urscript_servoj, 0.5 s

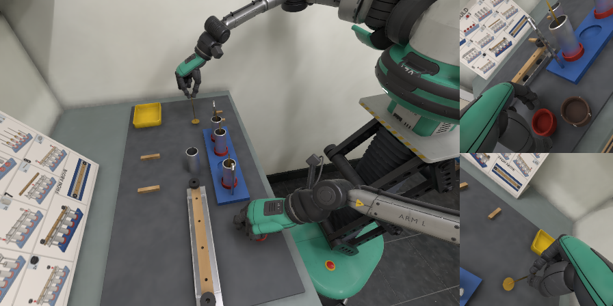R joints 97 59 -104 89 69 -48 40, 605 -310 136, 1 0 -100, 100 0 1, 0, tips 15 38 124, 17 53 126, 7 43 72, -10 40 64, -22 39 58. L joints 89 58 -111 111 43 -38 55, 498 168 38, 4 -1 -100, -93 38 -5, 56, tips 15 -11 125, 24 -82 126, 7 -83 125, -10 -40 66, -21 -39 60. Torso joints 312. Base. Camera 619 401 551, -15 -69 -71, -98 21 0
servoj([1.7001, 1.0316, -1.8120, 1.5470, 1.2087, -0.8413, 0.6939]) # right
rq_move(255) # right
set_thumb([0.015, 0.038, 0.124]) # right
set_index([0.017, 0.053, 0.126]) # right
set_middle([0.007, 0.043, 0.072]) # right
set_ring([-0.010, 0.040, 0.064]) # right
set_little([-0.022, 0.039, 0.058]) # right
servoj([1.5481, 1.0155, -1.9382, 1.9316, 0.7577, -0.6692, 0.9608]) # left
rq_move(105) # left
set_thumb([0.015, -0.011, 0.125]) # left
set_index([0.024, -0.082, 0.126]) # left
set_middle([0.007, -0.083, 0.125]) # left
set_ring([-0.010, -0.040, 0.066]) # left
set_little([-0.021, -0.039, 0.060]) # left
set_torso([0.312])
set_base([0.000, 0.000, 0.0000])

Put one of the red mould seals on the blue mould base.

set_thumb([0.015, 0.040, 0.124]) # right
set_index([0.017, 0.051, 0.125]) # right
set_little([-0.021, 0.039, 0.058]) # right
servoj([1.5275, 1.0084, -1.9363, 1.9187, 0.7322, -0.6587, 0.9750]) # left
set_thumb([0.015, -0.010, 0.125]) # left
set_base([0.000, 0.000, -0.0003])
